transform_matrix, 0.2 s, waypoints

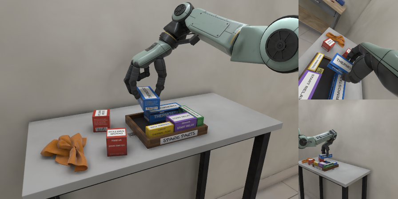R 654 -41 119, 2 2 -100, 52 85 2, 48, tips 19 22 148, 31 88 150, 8 88 150, -13 52 68. Camera 186 427 339, 65 -67 -35, -71 -70 1
matrix: -0.852 0.524 0.016 0.654 0.524 0.851 0.019 -0.041 -0.004 0.025 -1.000 0.119; gripper: 0.048; thumb: 0.019 0.022 0.148; index: 0.031 0.088 0.150; middle: 0.008 0.088 0.150; ring: -0.013 0.052 0.068

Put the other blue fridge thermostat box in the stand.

matrix: -0.916 0.400 0.013 0.643 0.401 0.916 0.021 -0.020 -0.004 0.025 -1.000 0.113; gripper: 0.033; thumb: 0.020 0.033 0.147; index: 0.031 0.083 0.149; middle: 0.008 0.082 0.148
